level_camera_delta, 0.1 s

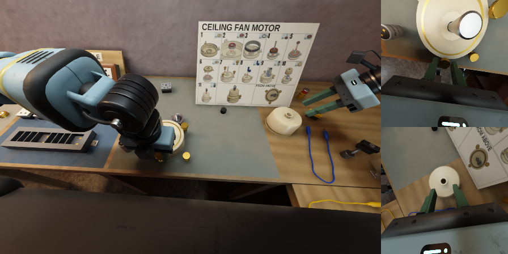R 395 312 293, -48 86 15, 30 0 95, 40. L -94 354 145, 0 100 0, 99 0 -11, 32. Base. Camera 1244, 0 82 57, 100 0 0

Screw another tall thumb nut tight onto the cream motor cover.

R500500500500500500500 L500500500500446500500 B500500500
